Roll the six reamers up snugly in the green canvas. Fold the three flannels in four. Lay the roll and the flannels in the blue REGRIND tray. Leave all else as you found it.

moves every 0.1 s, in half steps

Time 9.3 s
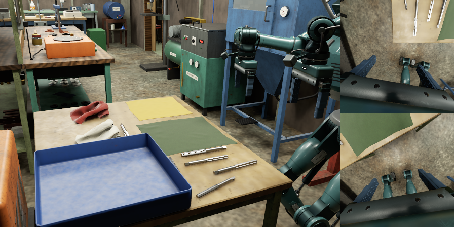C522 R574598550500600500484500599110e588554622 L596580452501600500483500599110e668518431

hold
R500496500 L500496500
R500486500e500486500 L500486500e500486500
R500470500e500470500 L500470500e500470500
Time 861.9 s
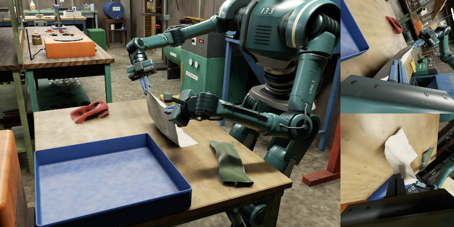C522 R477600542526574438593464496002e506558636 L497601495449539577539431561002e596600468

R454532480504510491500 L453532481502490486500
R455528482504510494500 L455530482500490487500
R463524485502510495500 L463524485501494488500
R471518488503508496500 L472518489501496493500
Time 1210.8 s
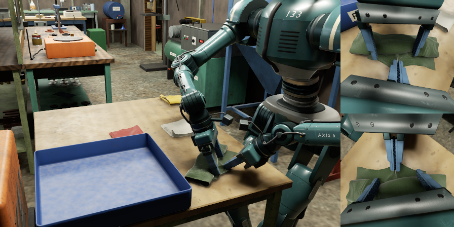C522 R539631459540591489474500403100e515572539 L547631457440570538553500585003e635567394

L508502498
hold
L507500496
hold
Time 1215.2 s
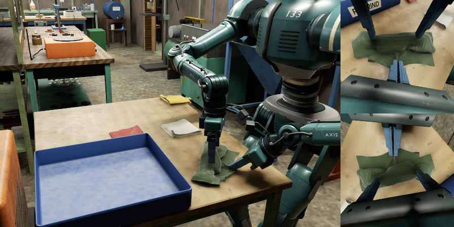C522 R535622462503600499474500403100e511561533 L551631457440571538553500585003e638565393

R495512503
R498510501501500502500
R500508500
hold
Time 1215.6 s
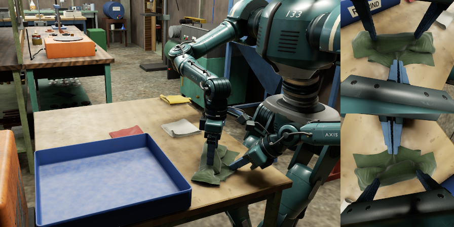C522 R534624462500600500474500403100e512562532 L551631457440571538553500585003e638565393

hold
hold
hold
R500502500
R500506500
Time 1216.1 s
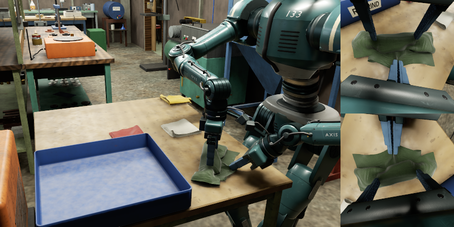C522 R534624462500600500474500403100e512562532 L551631457440571538553500585003e638565393

R500508500
R500510500
R500510500
R501510502
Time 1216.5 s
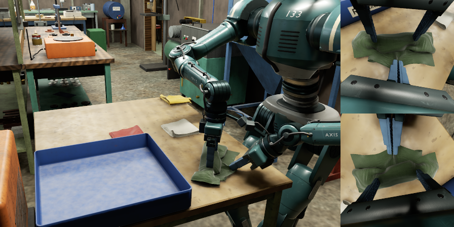C522 R534626462500600500474500403100e512563533 L551631457440571538553500585003e638565393

R500500500 L500500500500500500500
R500500500
hold
hold
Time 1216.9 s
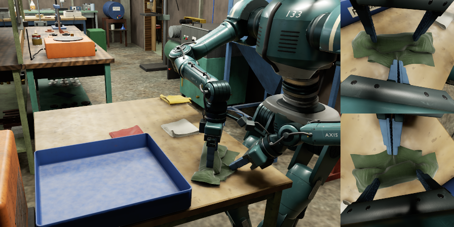C522 R534626462500600500474500403100e512563533 L551631457440570538553500585003e638565393

hold
hold
R500496500500500500493
R503490501
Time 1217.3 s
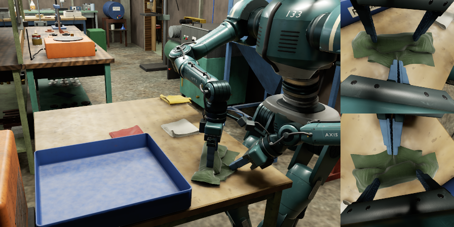C522 R534626462500600500474500403099e512562533 L551631457440570538553500585003e638565393

R506484499498500496493
R512482496498498492500
R520490495497498486493
R528498493495496482500
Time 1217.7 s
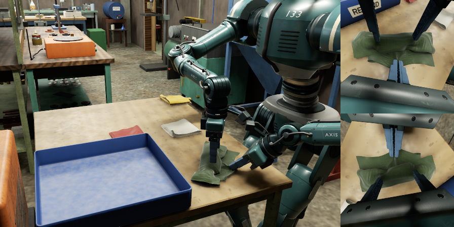C522 R536622462504600499475500403083e512562533 L551631457440570538553500585003e638565393

R532502493494496479493
R532502493494496479500
R530508492495498482493
R526514494497498486500
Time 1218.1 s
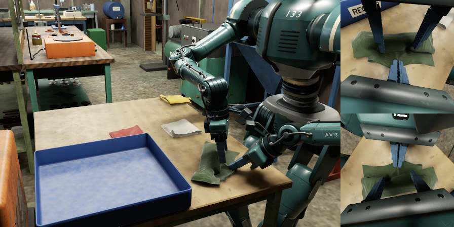C522 R543623460520598495477500403066e513566534 L551631457440570538553500585003e638565393

R520522495498498492496
R512526496
R505524497
R502520499
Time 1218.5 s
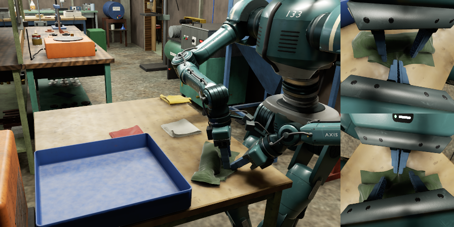C522 R546628459523597495478500402062e515569534 L551631457440570538553500585003e638565393

R500516500
R500514500
R500510500
R500506500
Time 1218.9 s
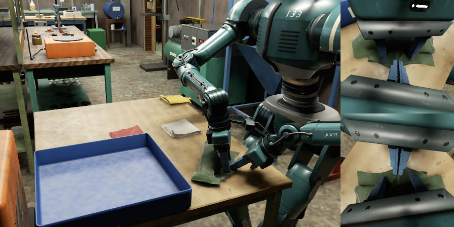C522 R546631459523597495478500402062e516570534 L551631457440570538553500585003e638565393

hold
hold
hold
hold
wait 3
